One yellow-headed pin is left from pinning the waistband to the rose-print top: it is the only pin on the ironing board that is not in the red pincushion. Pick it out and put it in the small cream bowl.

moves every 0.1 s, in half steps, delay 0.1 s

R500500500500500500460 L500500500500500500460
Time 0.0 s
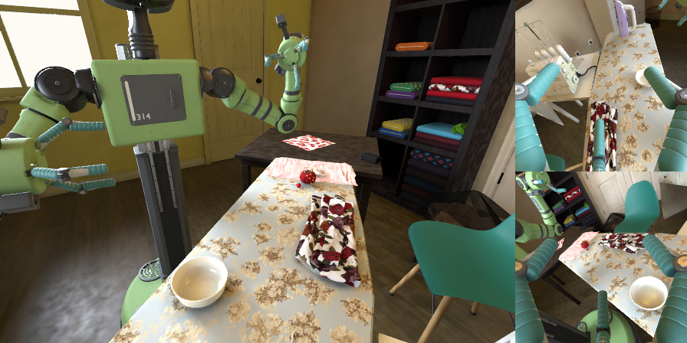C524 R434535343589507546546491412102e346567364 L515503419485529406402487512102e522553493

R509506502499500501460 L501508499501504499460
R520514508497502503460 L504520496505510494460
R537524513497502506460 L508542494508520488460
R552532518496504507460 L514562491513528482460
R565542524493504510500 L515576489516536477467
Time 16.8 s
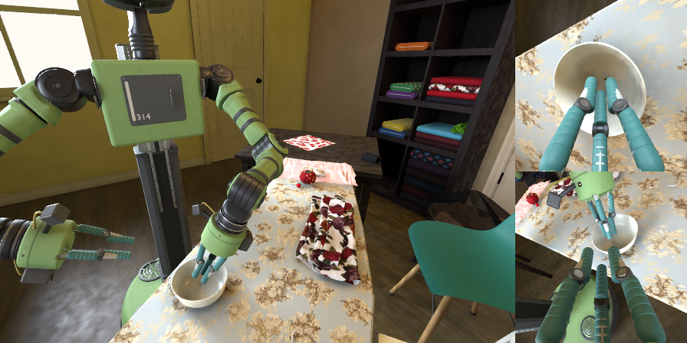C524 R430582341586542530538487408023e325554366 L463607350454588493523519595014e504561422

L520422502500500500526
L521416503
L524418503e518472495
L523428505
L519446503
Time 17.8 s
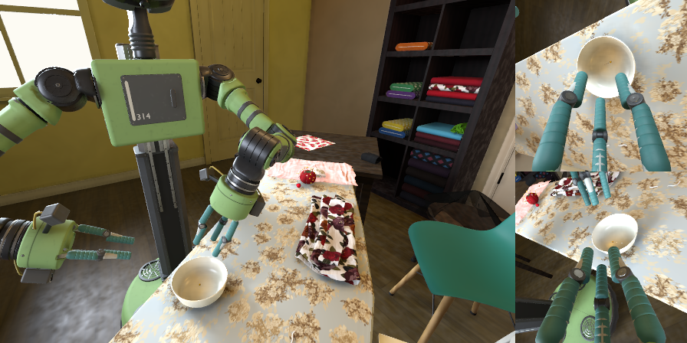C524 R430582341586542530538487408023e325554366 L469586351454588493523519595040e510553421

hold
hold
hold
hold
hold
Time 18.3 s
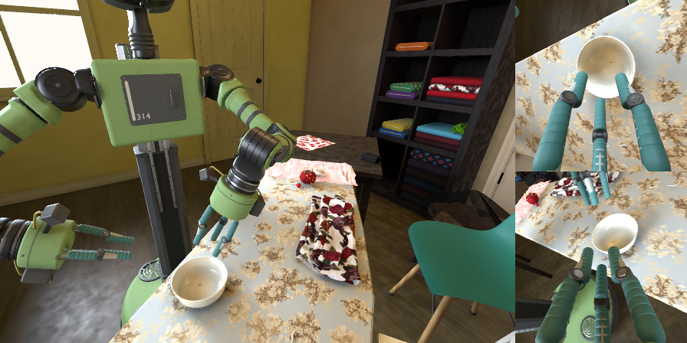C524 R430582341586542530538487408023e325554366 L469586351454588493523519595040e510553421

hold
hold
hold
hold
hold
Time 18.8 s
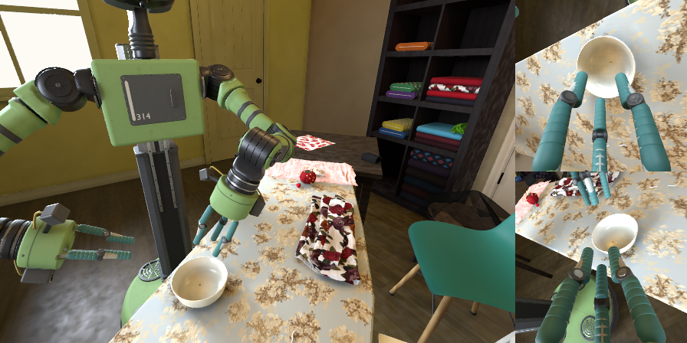C524 R430582341586542530538487408023e325554366 L469586351454588493523519595040e510553421

done
